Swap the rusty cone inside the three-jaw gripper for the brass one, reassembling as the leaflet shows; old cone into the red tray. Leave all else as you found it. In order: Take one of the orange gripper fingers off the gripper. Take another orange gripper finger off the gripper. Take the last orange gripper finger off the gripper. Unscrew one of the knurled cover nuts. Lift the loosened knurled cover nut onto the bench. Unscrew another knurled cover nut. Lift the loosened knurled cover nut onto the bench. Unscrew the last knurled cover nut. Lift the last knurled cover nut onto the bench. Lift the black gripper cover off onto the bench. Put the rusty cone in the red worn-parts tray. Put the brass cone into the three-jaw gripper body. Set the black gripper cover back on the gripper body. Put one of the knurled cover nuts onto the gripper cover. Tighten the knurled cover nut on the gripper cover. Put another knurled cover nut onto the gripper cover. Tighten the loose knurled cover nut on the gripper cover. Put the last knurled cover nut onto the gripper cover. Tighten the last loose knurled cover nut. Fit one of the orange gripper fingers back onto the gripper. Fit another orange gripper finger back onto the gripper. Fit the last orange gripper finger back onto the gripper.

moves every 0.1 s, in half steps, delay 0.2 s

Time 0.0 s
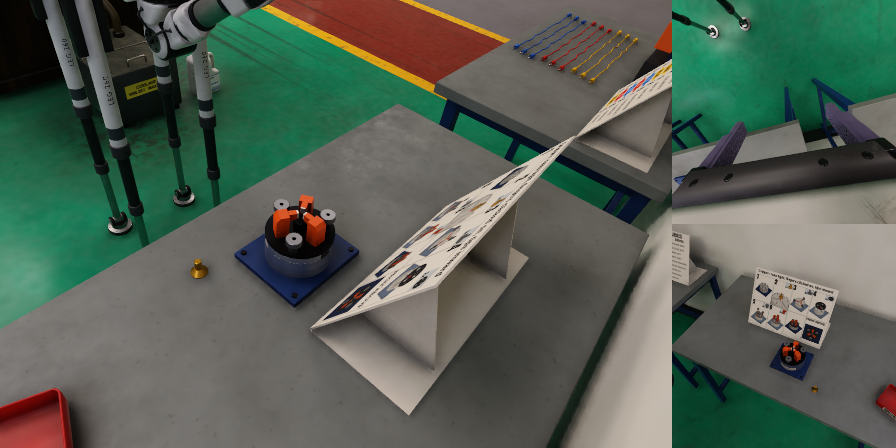C545 R529593552499600500572500570110e469576500

hold
B501499500
B504495500
B508490500
B512484500
B516480500
B520475500
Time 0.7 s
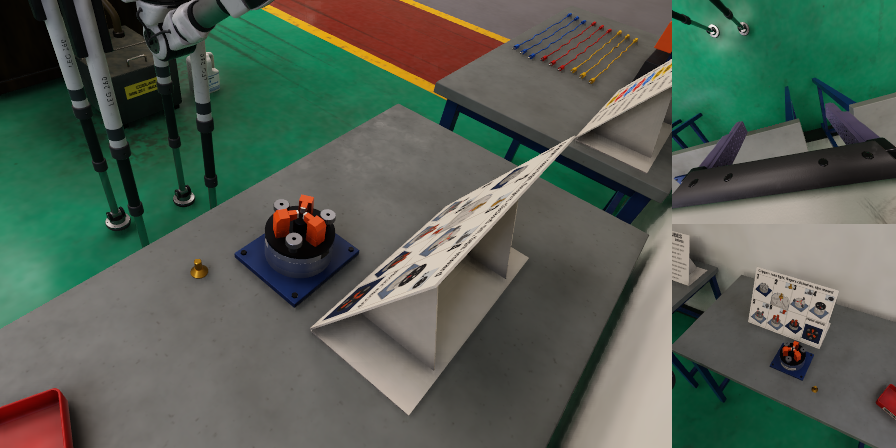C545 R529593550499600500572500570110e468576497

B524471500
B527467500
B529464500
B531461500
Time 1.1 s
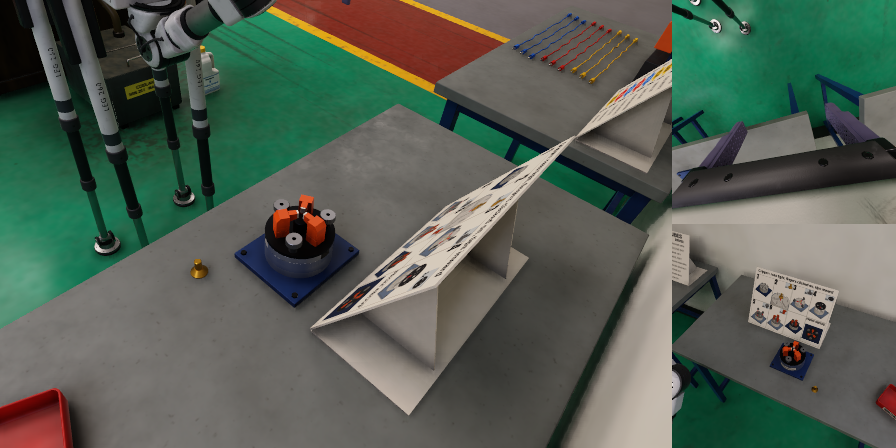C545 R527593537499600500572500570110e467576485

B533458500
B535456500
B536455500
B536455500
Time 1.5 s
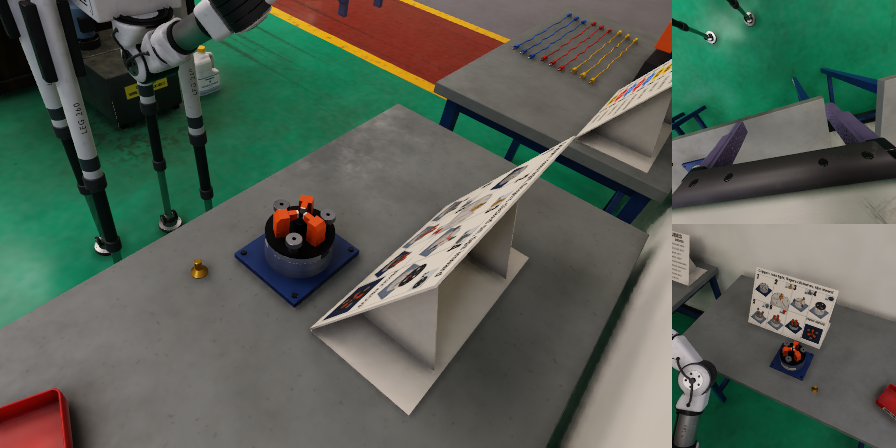C545 R525593517499600500572500570110e464576465

B536455500
B536456500
B535457500
B533459500
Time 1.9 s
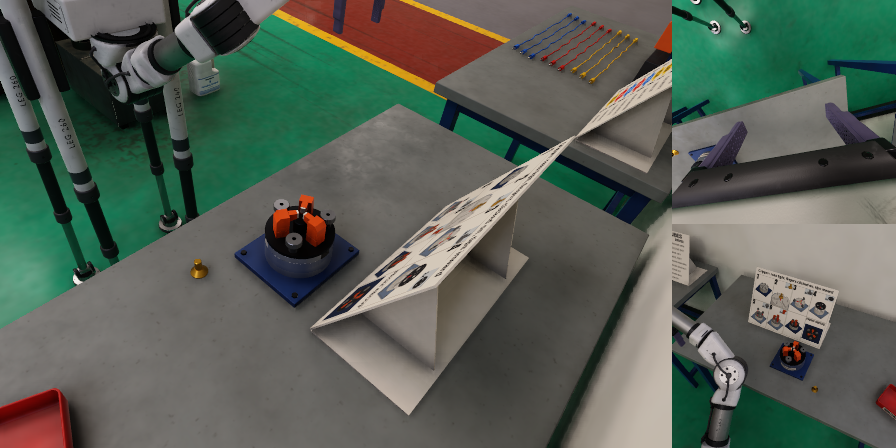C545 R522593493499600500572500570110e462576441

B531461500
B529464500
B526467500
B523471500
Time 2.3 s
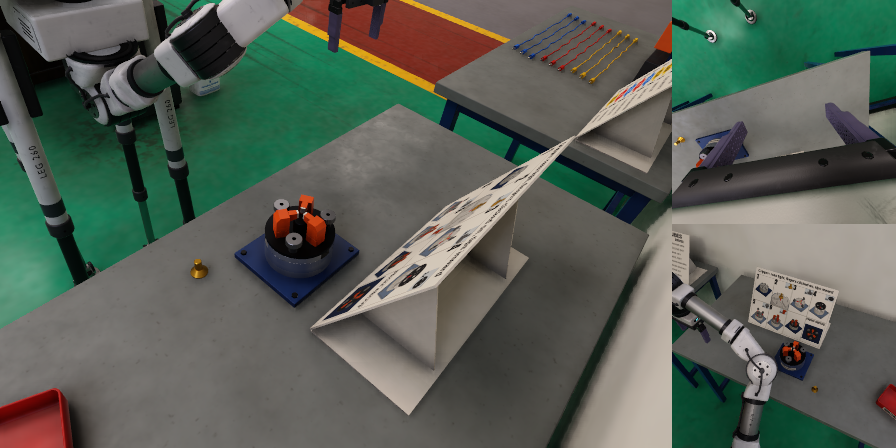C545 R520593473499600500572500570110e459576419

B519476500
B516480500
B512485500
B508490500
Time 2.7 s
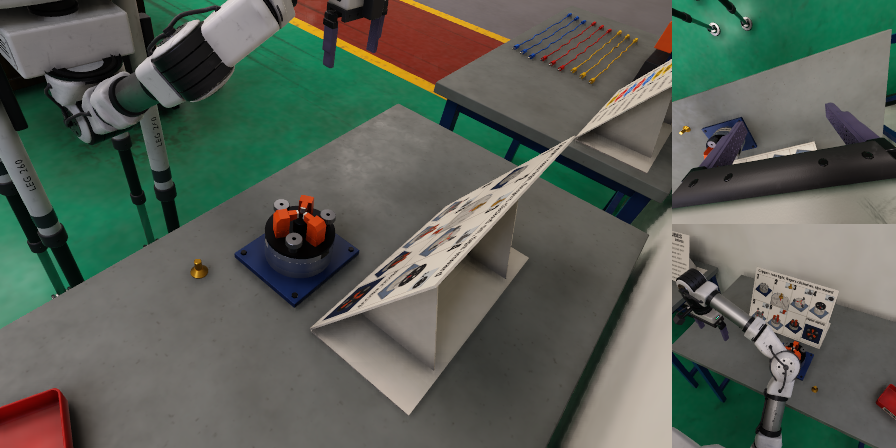C545 R518593455499600501572500570110e457576403

hold
hold
hold
hold
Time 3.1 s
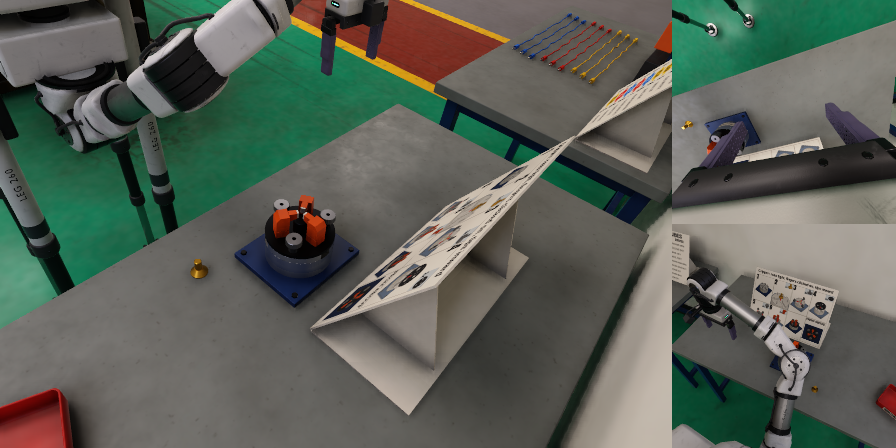C545 R517593449499600501572500570110e456576397

hold
R499504488500500500460
R497508474500500500460
R491516448500498500460
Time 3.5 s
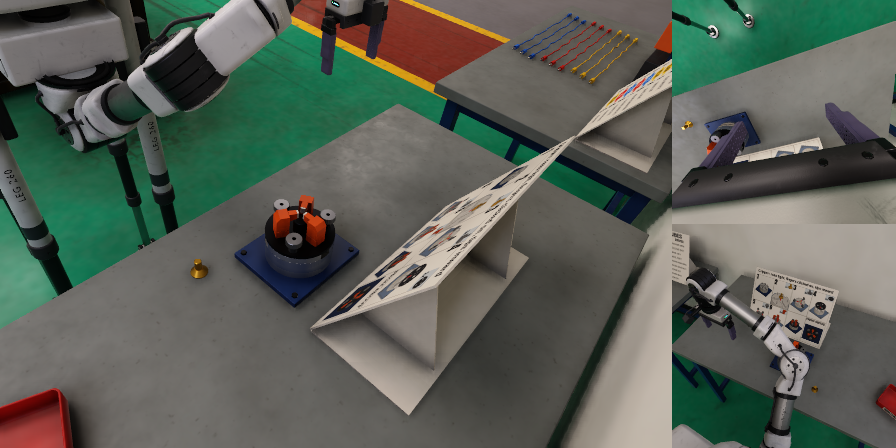C545 R517593450499600500572500570110e456576398

R489522426500498500460
R486528408500498500460
R486532400500498500460
R483532399500496500472
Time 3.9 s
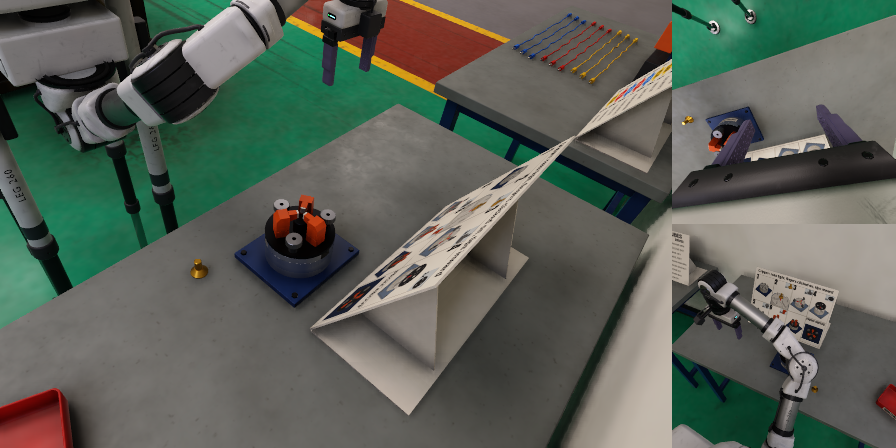C545 R515596440500600500571500570080e453578390

R485530398
R486530400500498500500
R486532400498498501500
R483532399498496501500
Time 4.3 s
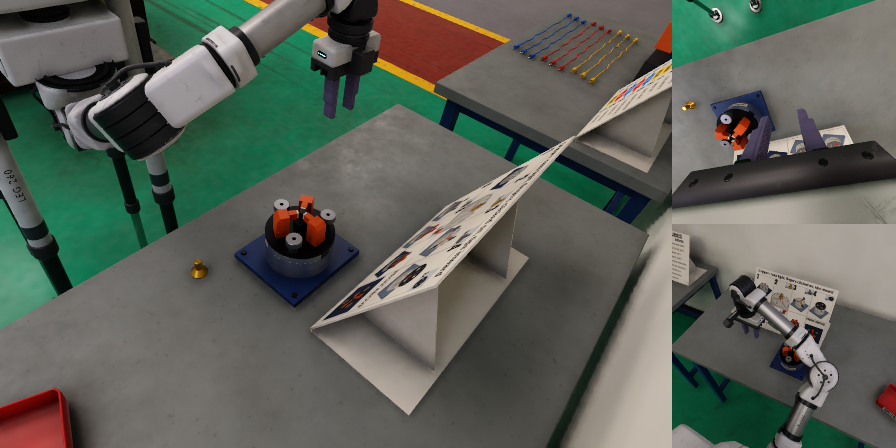C545 R512602419500600501570499572037e444585376

R483530399e453522459
R486530400500498500500e445504468
R486530402500498500500e447500474
R487528410498498501500
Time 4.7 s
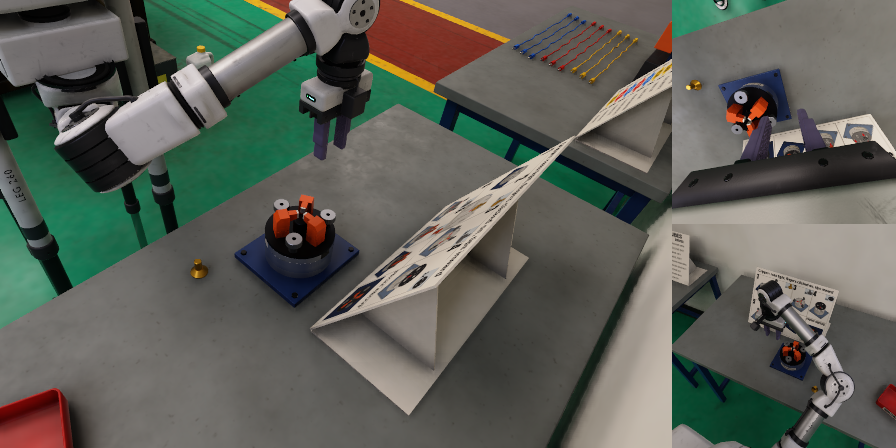C545 R509609398500600500568500573037e434591367

R489528424498498501500
R491528448
R496526470500498500500
R499518488
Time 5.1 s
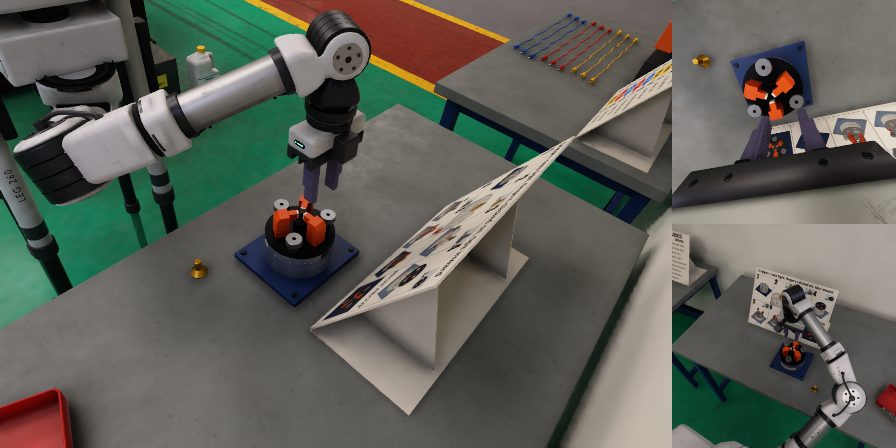C545 R506614382500600500567500574037e426592362

hold
hold
hold
hold
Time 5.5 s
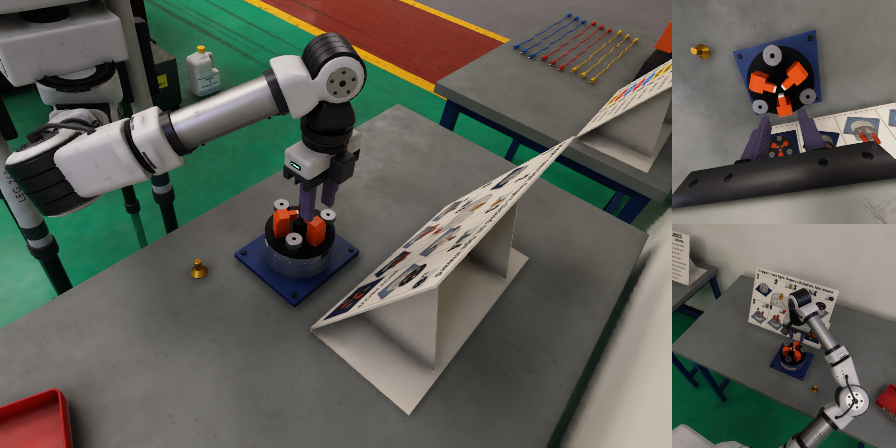C545 R505619376500600500566500575037e424595360

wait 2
R501512502
R502524501500502500500
R502536499
R502540499e488506493
R500536500e484496496
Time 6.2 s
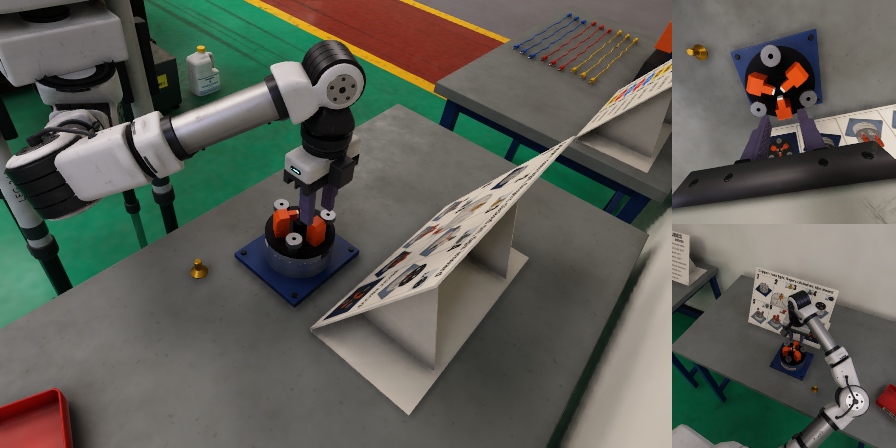C545 R506622376500600500567500574037e424596359

R500526500e487490499
hold
R500504500
hold
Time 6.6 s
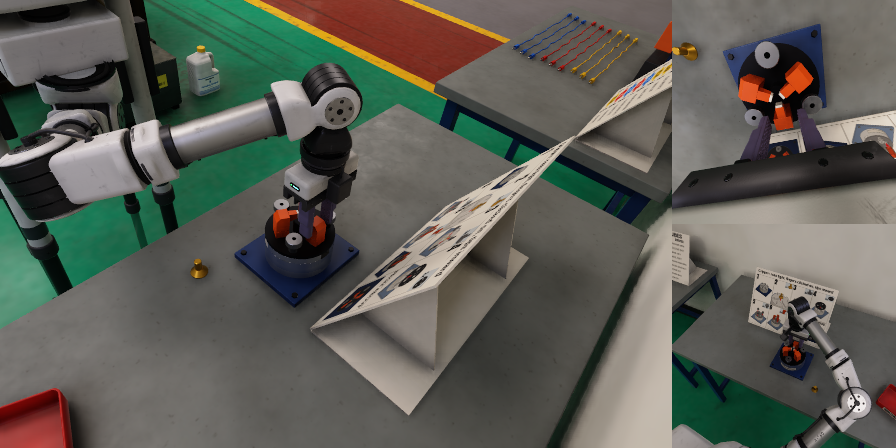C545 R506629376500600500567500574037e421596358

R500500500500500500472
hold
hold
hold
hold
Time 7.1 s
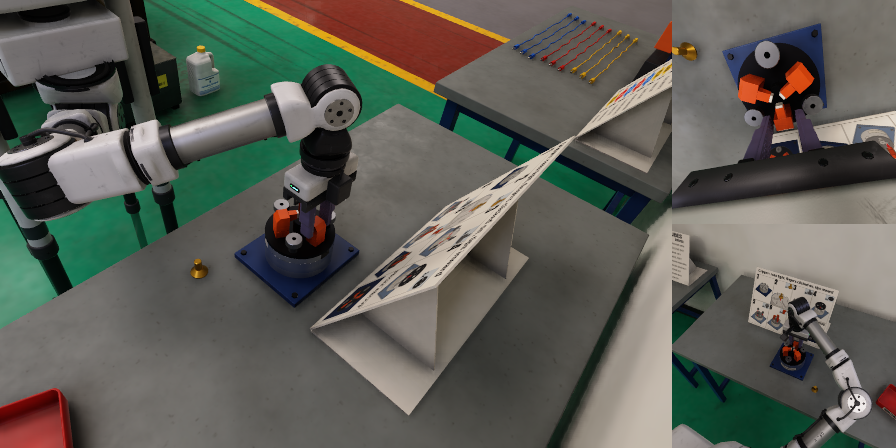C545 R506629376500600500567500574025e421596358

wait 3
R500494500
R500486500
R501476502
R500468500
R500474500
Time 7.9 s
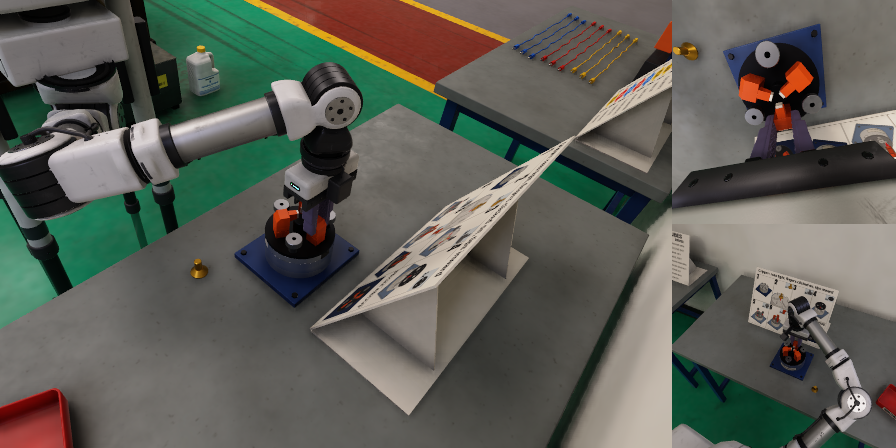C545 R506627376500600500567500574021e421595359

R500482500
R500490500
hold
hold
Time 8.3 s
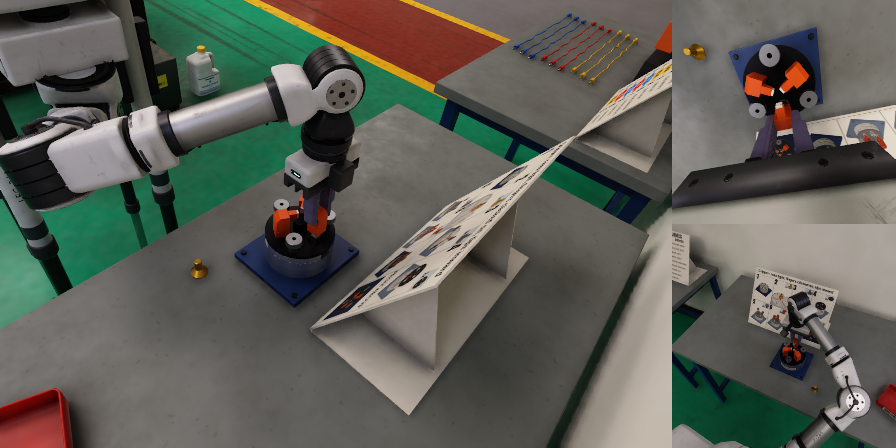C545 R506622376500600500567500574021e422593360

hold
R498490499
R493478492
R478476475
R462482455
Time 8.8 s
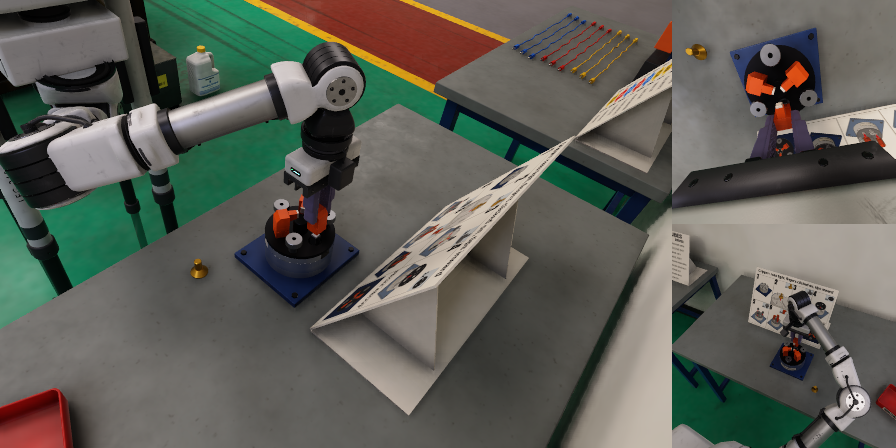C545 R506622376500600500567500574021e422593360

R446498434
R439512424
R436524423
R439530426
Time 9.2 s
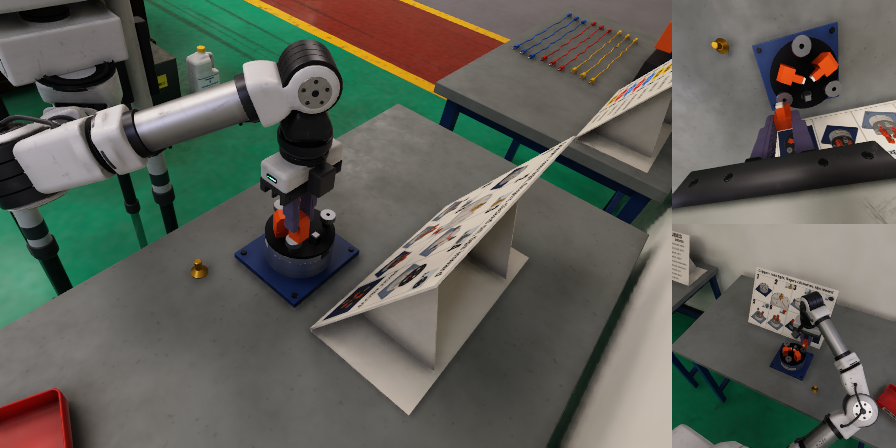C545 R497619366500600500567500574021e415592358

R450550442e441526484
R466570460e446510493
R484584480e463512494
R493584492
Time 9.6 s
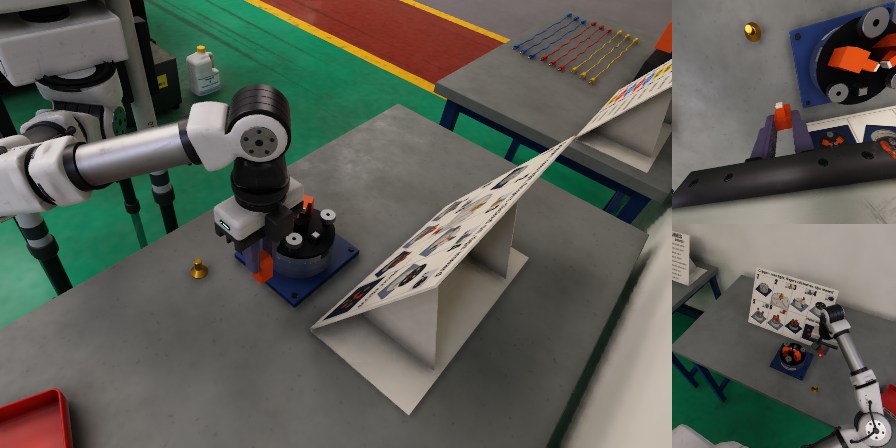C545 R485627352500600500567500574021e402598354

R499570498
R500550500
R501530502
R500518500500500500517
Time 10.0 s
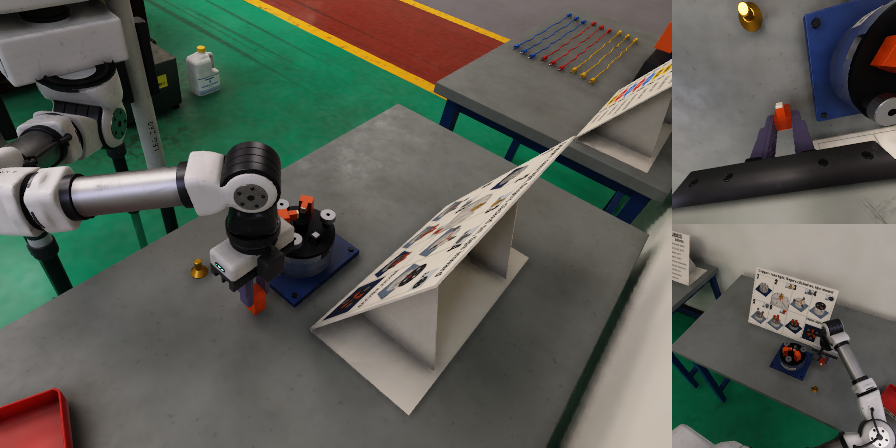C545 R484643350500600500567500574021e396602352

R500510500
hold
hold
hold
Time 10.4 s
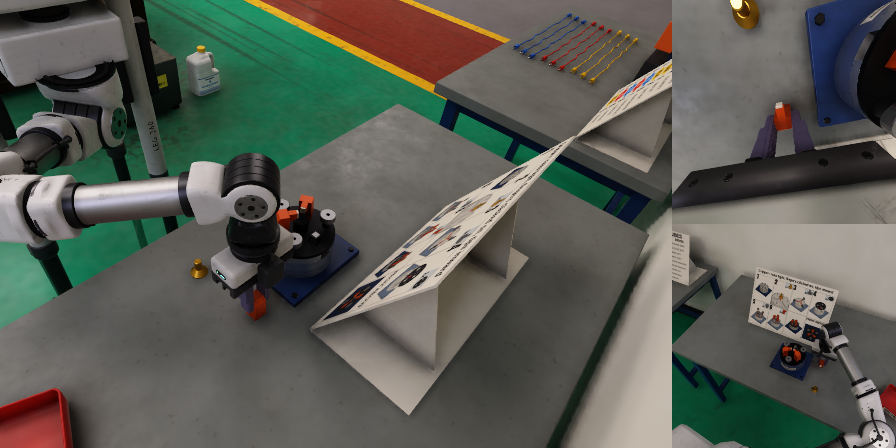C545 R484646350500600500567500574025e395604351

hold
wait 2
R500488500
R500472500
R501448504500504500500
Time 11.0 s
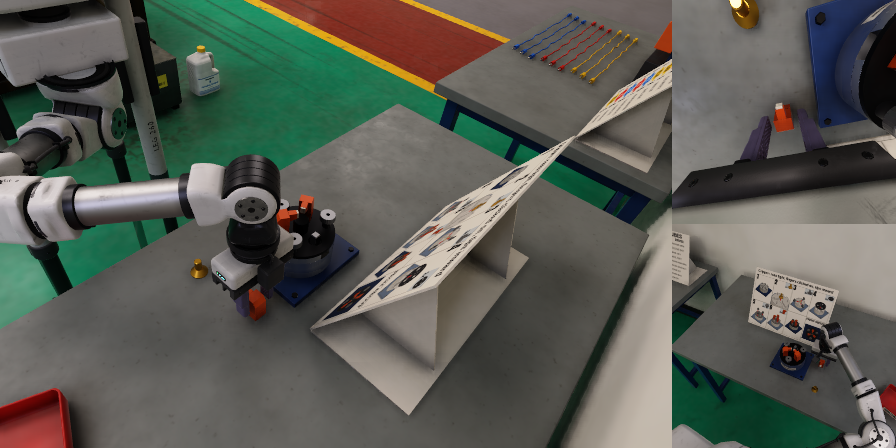C545 R484646350500600500567500574038e395605351

R505430511500508500500
R512422528500522500500
R520430548500536500500
R530444568500552500500
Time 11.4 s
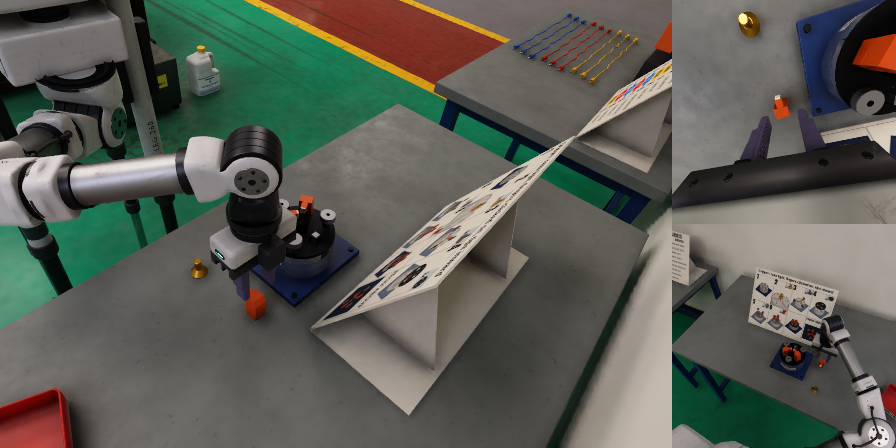C545 R485635352500600500570500571038e397600353

R536456581500562500500
R540462588500566500500
R538464589502566499500e548468524
R537466585502566499500e549480519
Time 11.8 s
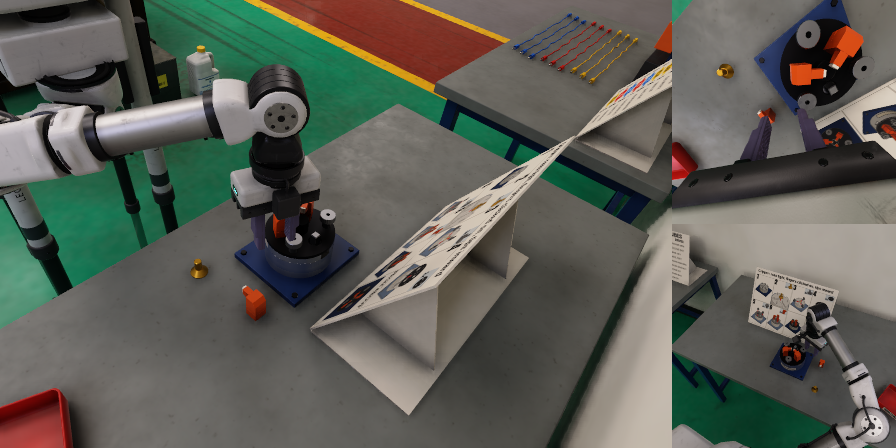C545 R491624366500600500592500540038e403590357

R535472579502562499500e552494514
R530484568499552498500e544494514
R522502554500542500500e531496512
R513516532500526500500e521510500
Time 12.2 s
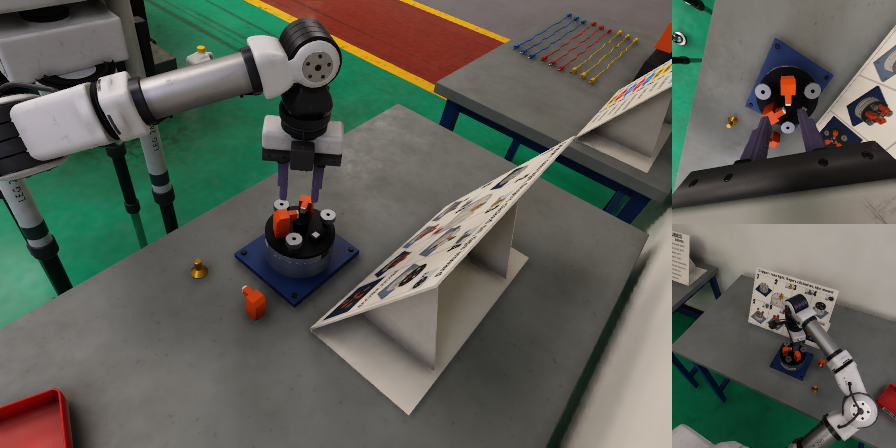C545 R498617381500600500600500501038e414584362

R509524516500512500500e518528489
R504520505e509528487
R501510502502502499500
hold
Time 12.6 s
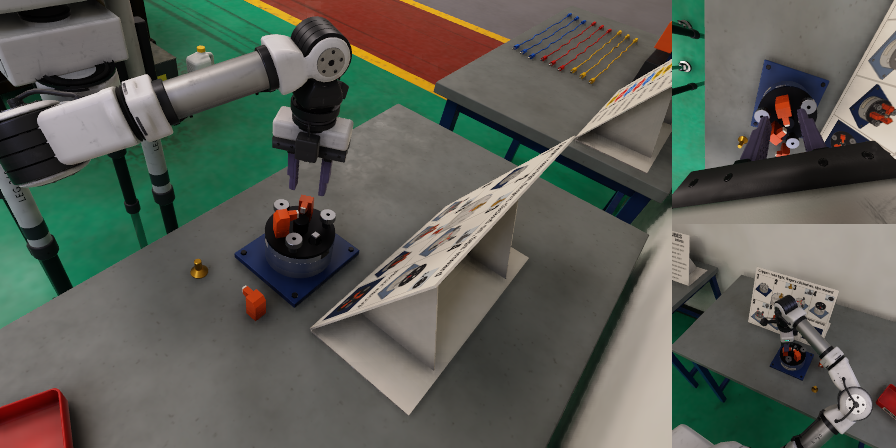C545 R501620389500600500598500480038e419586362

R500500500500500500500
hold
hold
hold
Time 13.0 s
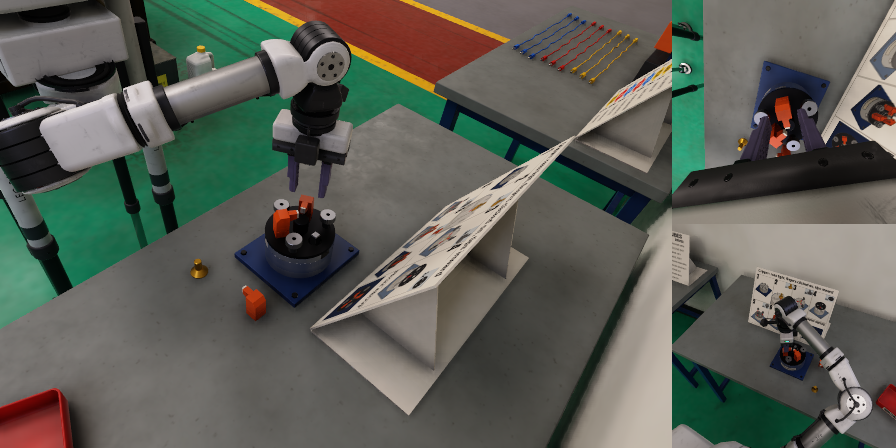C545 R501621390500600500598500479038e420588362

R499508498
R499516498
R499528498
R499532498500498500500
R499528498
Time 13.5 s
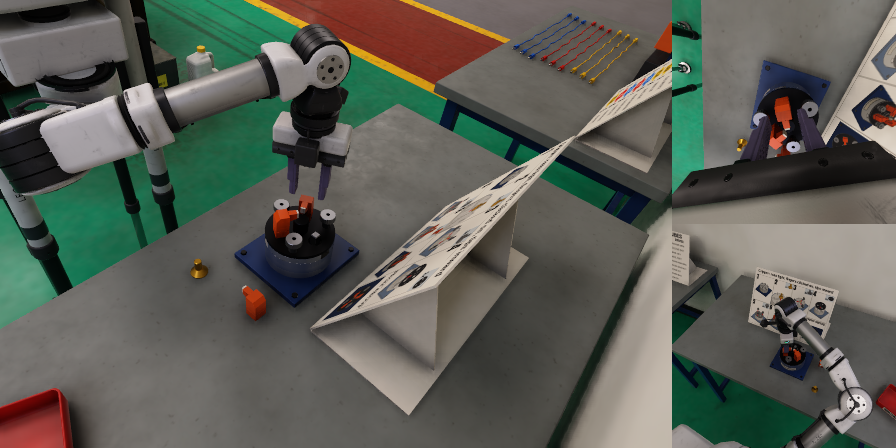C545 R501622389500600500598500479038e419589361

R500520500
hold
R500504500
hold
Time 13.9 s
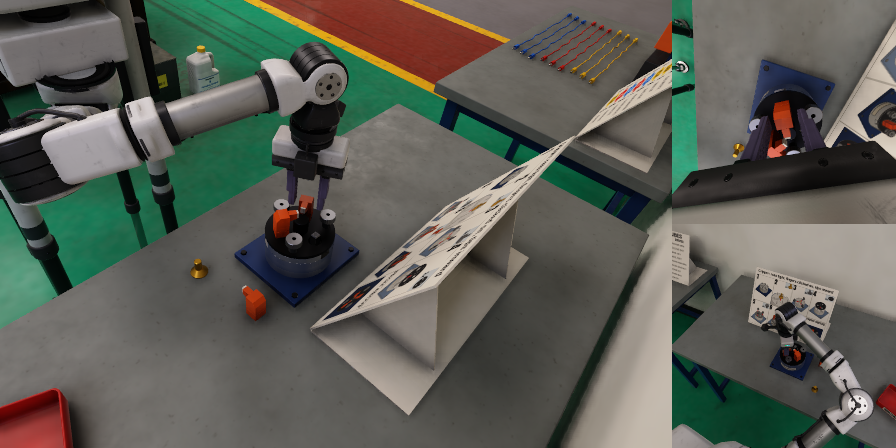C545 R501628389500600500598500480038e419591360

R500500500500500500472
hold
hold
hold
hold
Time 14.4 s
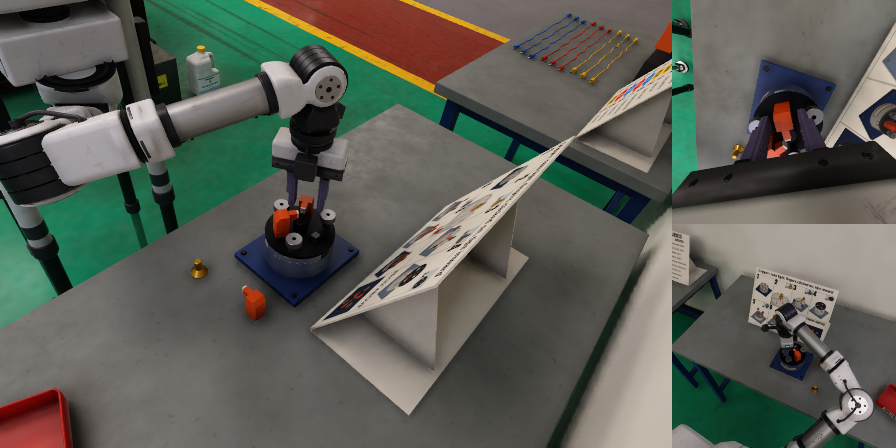C545 R501629389500600500598500480032e419591360

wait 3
R500494500
R500486500
R500474500
R498468501
R500476500
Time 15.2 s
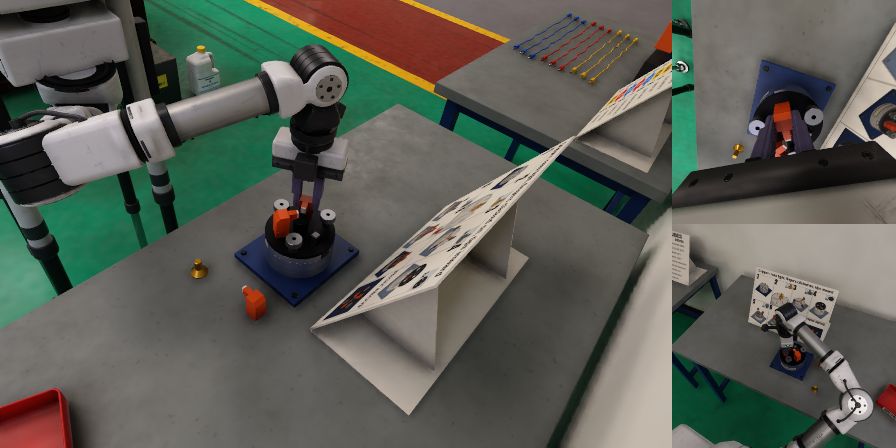C545 R501628389500600500598500480021e419591360

R500484500
R500490500
hold
hold
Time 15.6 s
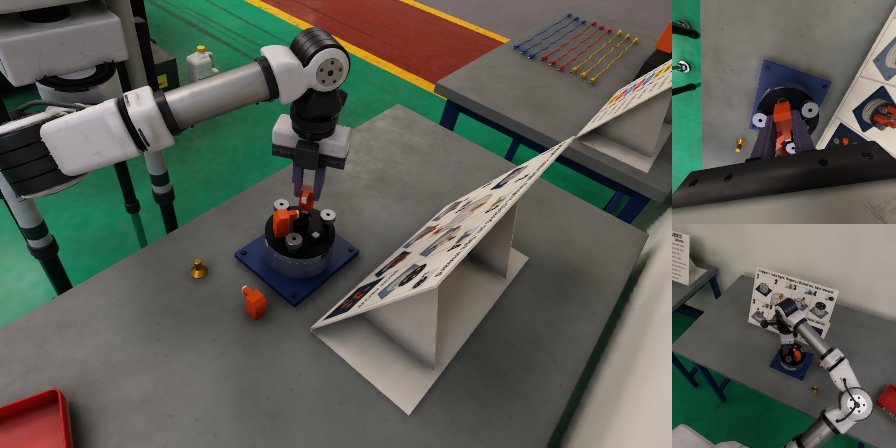C545 R501622389500600500598500480021e419589361

hold
R506498513
R514496527
R528504554
R539518576
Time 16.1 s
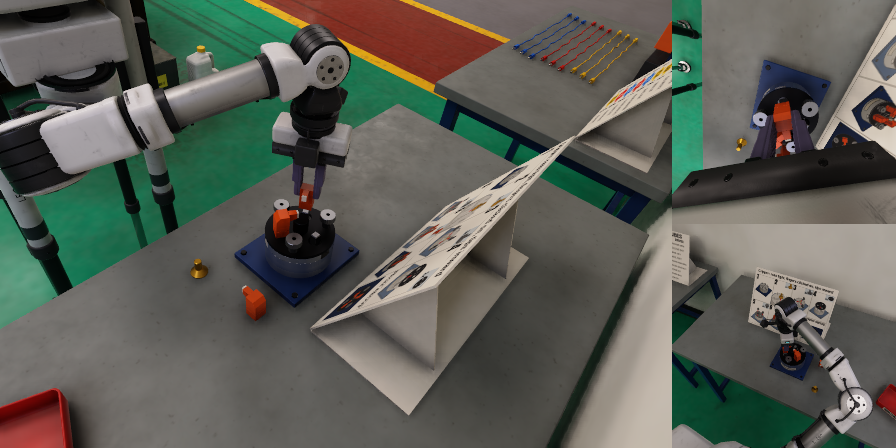C545 R502622390500600500598500480021e420588361

R544534589
R544546587
R533566565
R522582540
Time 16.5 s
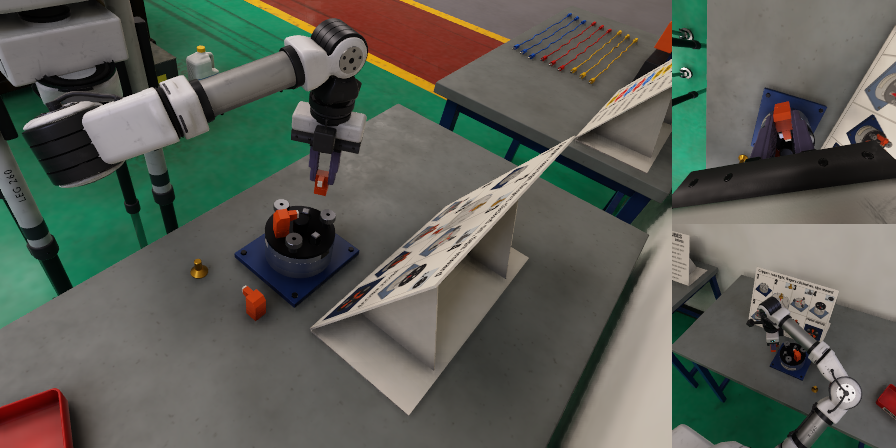C545 R509625404499600500598501480021e430588366

R509578516
R502560508
R500540500
R499524498502500499517
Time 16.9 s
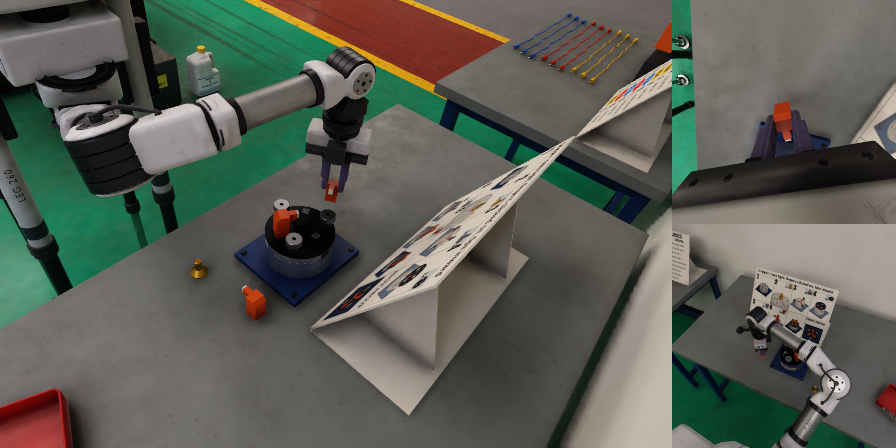C545 R514638414499600500598501480021e438593367

R499512498
R500502500500500500500
hold
hold
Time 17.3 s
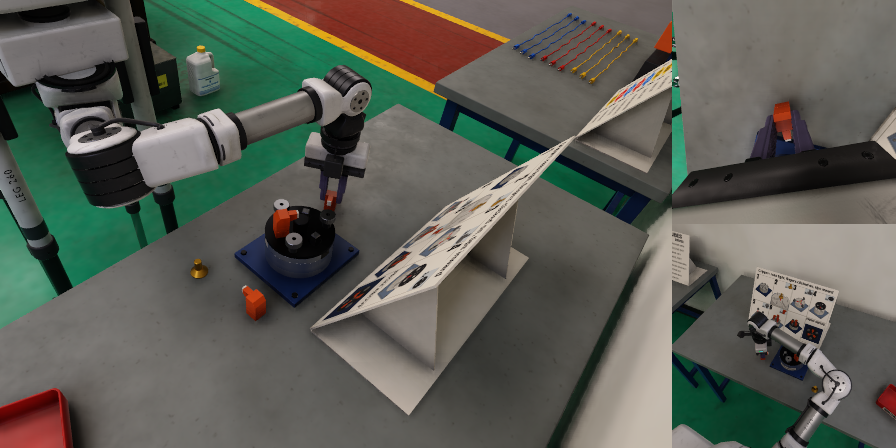C545 R514646414500600501598500480021e438596366

hold
hold
hold
R500486500
R500468500
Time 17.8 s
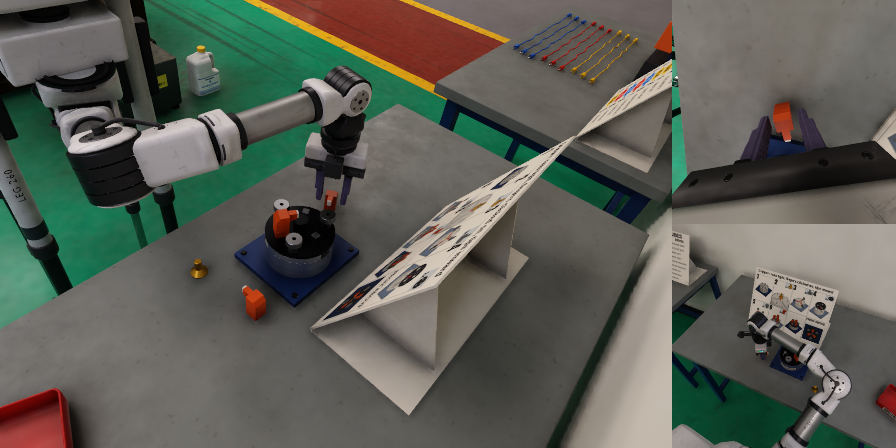C545 R514646414500600500598500480038e438596366

R497446497500504500500
R492434488500512500500
R477438465500530500500e469480492
R464450442500548500500e454494478
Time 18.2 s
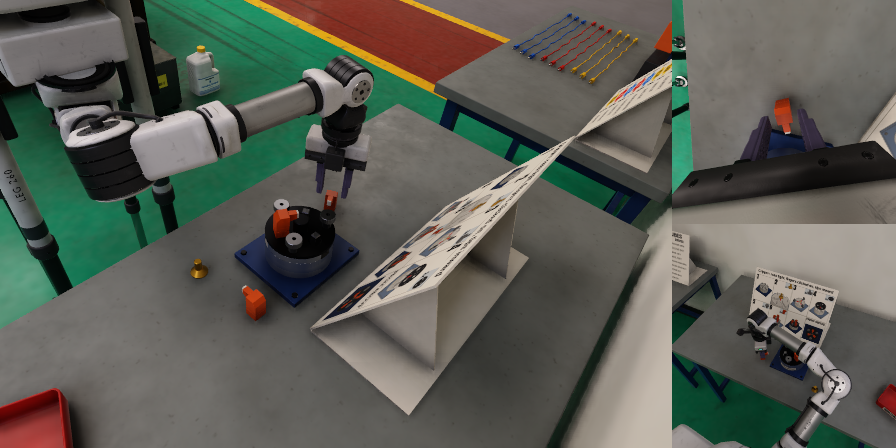C545 R514642414500600500598500480038e437593367

R453456424500564500500e434490473
R446456416500572500500
R445454412500576500500
R446456414500574500500
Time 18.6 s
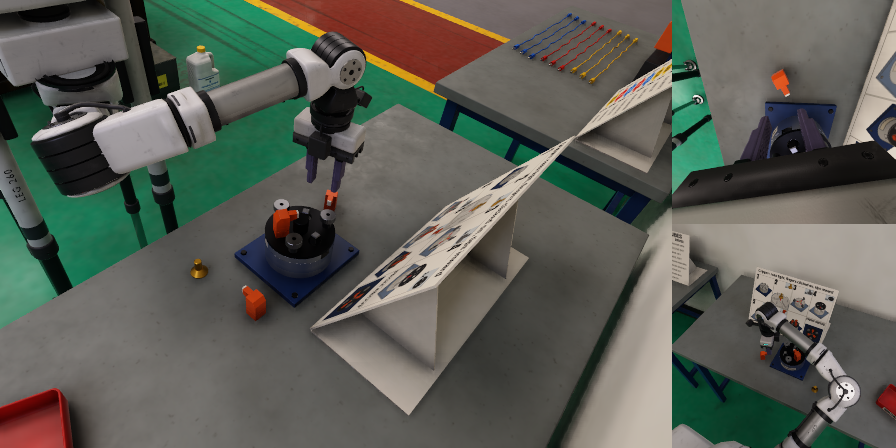C545 R509630405500600500590500456038e428590364

R453464422500566500500e440494488
R460476434500556500500e456510486
R472498454501540502500e469512488
R482512472499524502500
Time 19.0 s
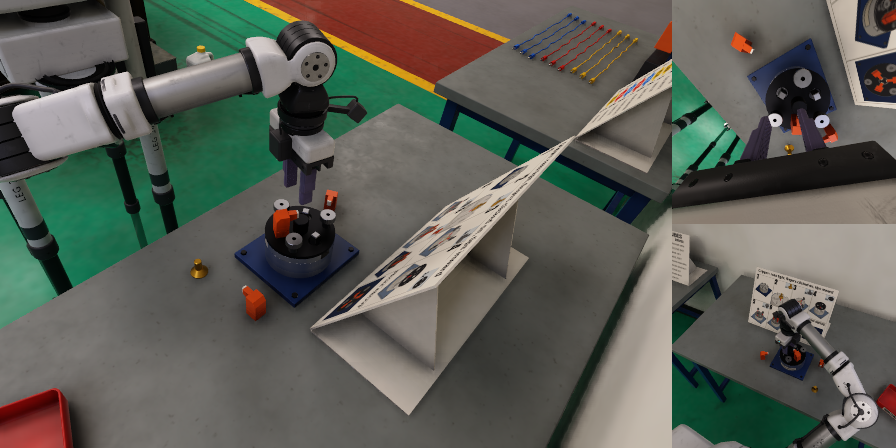C545 R496620386501600500550500414038e412585361

R492512488498510501500
R498506494
R500502500500500500500
hold
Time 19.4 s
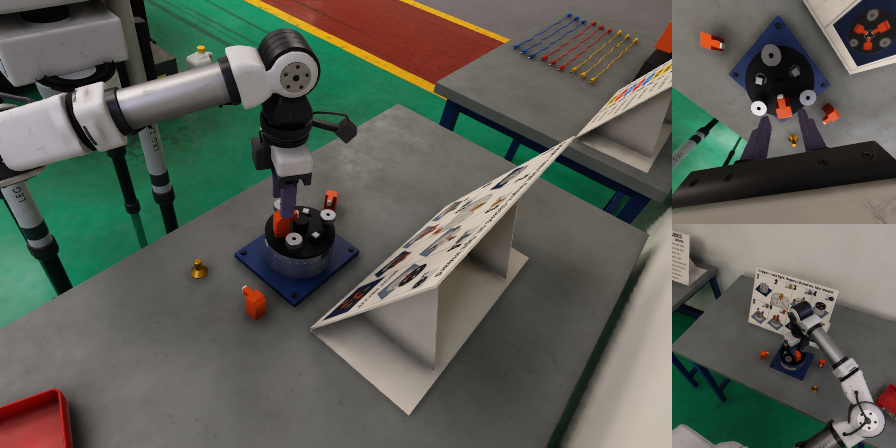C545 R492620379500600500531500405038e407587359

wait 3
R500508500
R501518502
R501528502
R500534500
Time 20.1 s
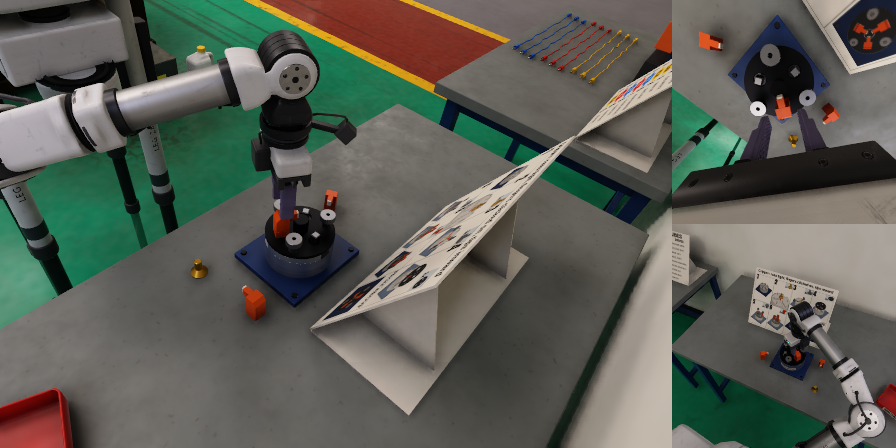C545 R492621379500600500531500405038e407587359

R499530498
R500520500
R500510500
hold
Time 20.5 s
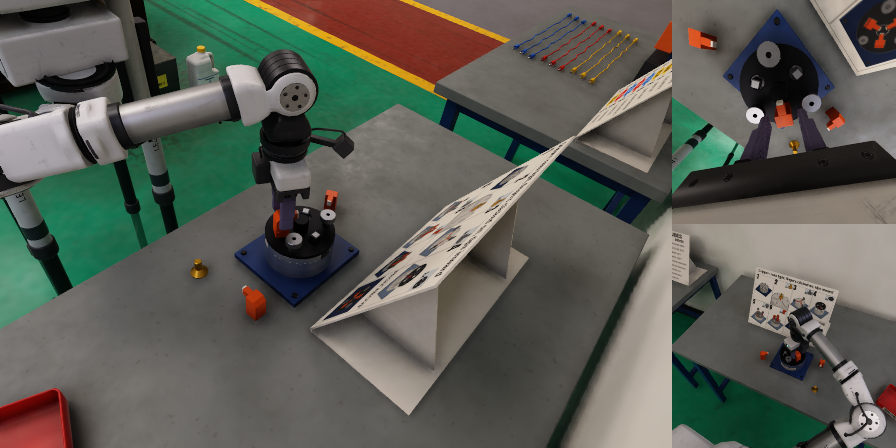C545 R492627379500600500531500405038e407590358

hold
R500500500500500500472
hold
hold
hold
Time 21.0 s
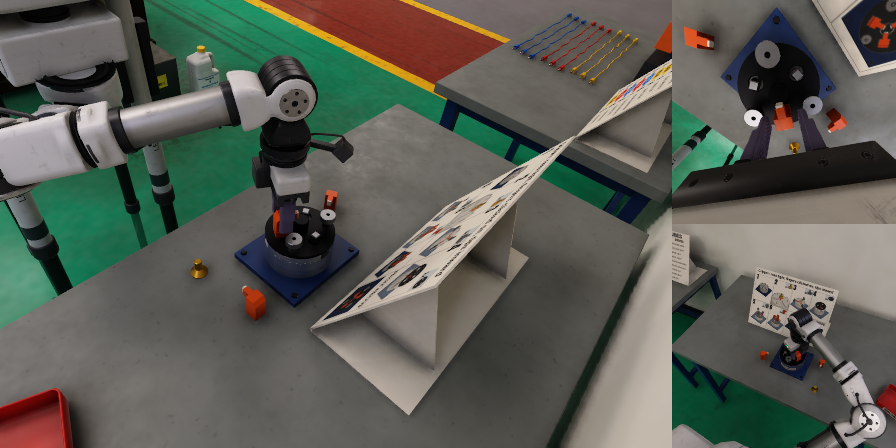C545 R492629379500600500531500405038e407590358

hold
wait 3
R498492501
R498486501
R500474500
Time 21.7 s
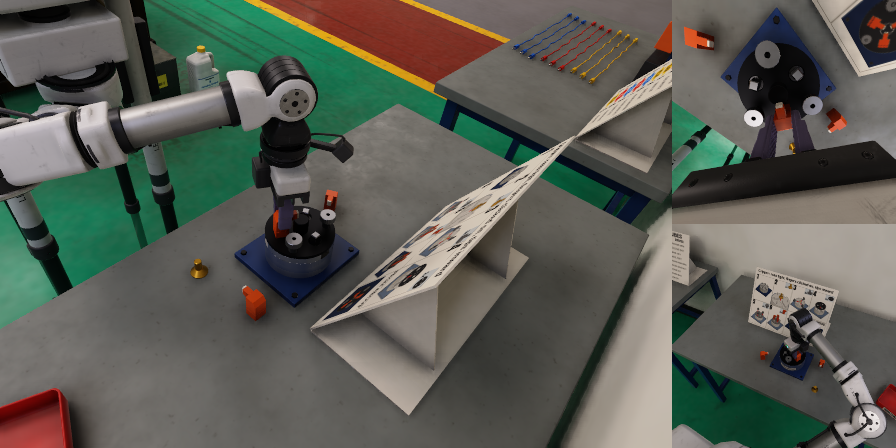C545 R492629379500600500531500405021e407590358

R500472500
R500474500
R500482500
hold
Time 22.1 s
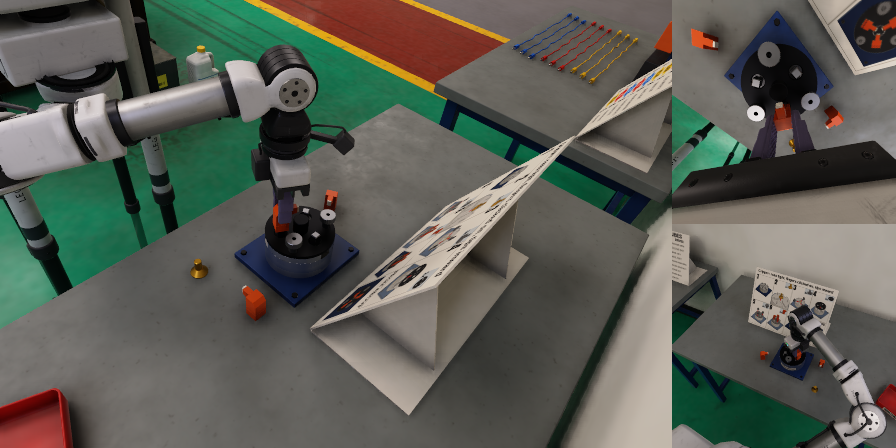C545 R492625379500600500531500405021e407588358

hold
R500498500
hold
hold
